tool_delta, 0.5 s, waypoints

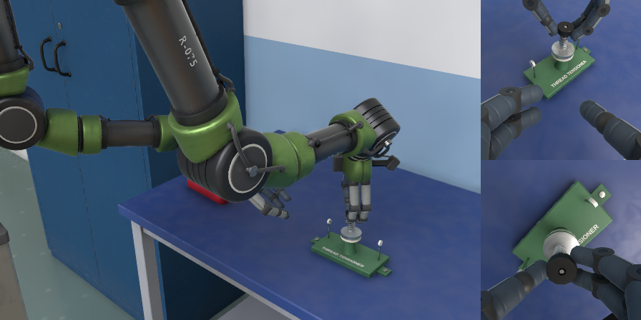R 214 598 967, -1 100 -1, 10 -1 -99, 18, tips 0 -19 144, 12 17 145, -12 16 145. L 67 578 968, 79 62 -1, -1 0 -100, 34, tips 0 26 145, 12 -25 147, -12 -25 147. Base. Camera 708, -1 44 90, 100 3 0

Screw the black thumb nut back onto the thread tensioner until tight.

R501500499502501553505t500497500i500503500m500503500 L500500500500500500499t500500500i500499500m500500500 B500500500
